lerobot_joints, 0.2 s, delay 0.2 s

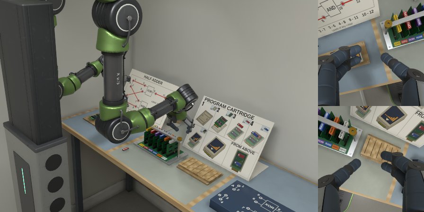R joints 7 -8 111 38 -98 53, 488 -189 1034, 49 4 -87, 41 -89 20, 36, tips 0 -27 145, 12 26 147, -12 26 147. L joints 9 -9 112 39 -98 53, 482 204 1039, 50 -2 -87, -37 -91 -19, 36, tips 0 27 146, 12 -26 146, -12 -26 147. Torso joints 839. Base. Camera -591 -1047 1754, 67 62 -41, 70 -71 5
{"right_j1.pos": 6.9, "right_j2.pos": -7.9, "right_j3.pos": 110.6, "right_j4.pos": 38.0, "right_j5.pos": -97.5, "right_j6.pos": 52.8, "right_grip.pos": 29, "right_thumb_x.pos": 0.0, "right_thumb_y.pos": -27.3, "right_thumb_z.pos": 145.4, "right_index_x.pos": 11.5, "right_index_y.pos": 25.7, "right_index_z.pos": 146.5, "right_middle_x.pos": -11.5, "right_middle_y.pos": 26.0, "right_middle_z.pos": 146.7, "left_j1.pos": 9.4, "left_j2.pos": -9.0, "left_j3.pos": 112.3, "left_j4.pos": 38.6, "left_j5.pos": -98.0, "left_j6.pos": 53.4, "left_grip.pos": 28, "left_thumb_x.pos": 0.0, "left_thumb_y.pos": 26.9, "left_thumb_z.pos": 145.6, "left_index_x.pos": 11.5, "left_index_y.pos": -25.5, "left_index_z.pos": 146.2, "left_middle_x.pos": -11.5, "left_middle_y.pos": -26.4, "left_middle_z.pos": 146.8, "t1.pos": 839.0, "forward.pos": 0.0, "left.pos": 0.0, "turn_left.pos": 0.0}

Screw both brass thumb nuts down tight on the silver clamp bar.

{"right_j1.pos": 8.0, "right_j2.pos": -9.1, "right_j3.pos": 112.6, "right_j4.pos": 38.4, "right_j5.pos": -97.4, "right_j6.pos": 54.1, "right_grip.pos": 29, "right_thumb_x.pos": 0.0, "right_thumb_y.pos": -27.2, "right_thumb_z.pos": 145.4, "right_index_x.pos": 11.5, "right_index_y.pos": 25.5, "right_index_z.pos": 146.8, "right_middle_x.pos": -11.5, "right_middle_y.pos": 26.3, "right_middle_z.pos": 146.6, "left_j1.pos": 9.4, "left_j2.pos": -9.0, "left_j3.pos": 112.3, "left_j4.pos": 38.6, "left_j5.pos": -98.0, "left_j6.pos": 53.4, "left_grip.pos": 28, "left_thumb_x.pos": 0.0, "left_thumb_y.pos": 26.8, "left_thumb_z.pos": 145.6, "left_index_x.pos": 11.5, "left_index_y.pos": -25.6, "left_index_z.pos": 146.1, "left_middle_x.pos": -11.5, "left_middle_y.pos": -26.3, "left_middle_z.pos": 146.9, "t1.pos": 838.9, "forward.pos": 0.0, "left.pos": -0.1, "turn_left.pos": 0.0}
